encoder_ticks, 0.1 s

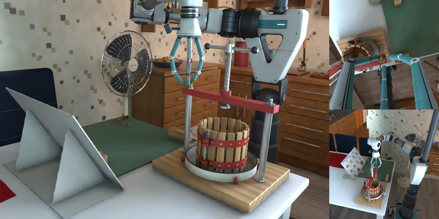R joints 100 47 -85 109 -81 98 23, 446 -137 1055, -1 0 -100, -77 -64 0, 34, tips 0 -24 200, 20 11 200, -20 11 199. Torso joints 362. Base. Camera 1263 419 1234, -75 -60 -28, -63 78 2
3183,2579,1078,3284,1121,3168,2306,34,0,-24,200,20,11,200,-20,11,199,362,0,0,2048

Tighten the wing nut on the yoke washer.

3193,2583,1066,3293,1123,3160,2447,35,0,-24,200,21,12,200,-20,12,199,363,0,0,2048
